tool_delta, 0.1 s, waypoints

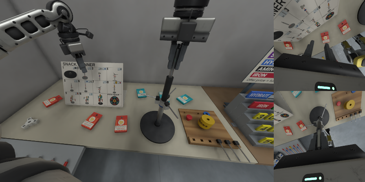R 119 126 281, 0 100 0, 98 0 -22, 12. L -266 204 415, 0 100 0, 64 0 -76, 36. Base. Head 20 40. Camera 506, 0 64 77, 100 0 0

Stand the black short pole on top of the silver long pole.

R500500500500500555488 L500500500 B500500500 E497500
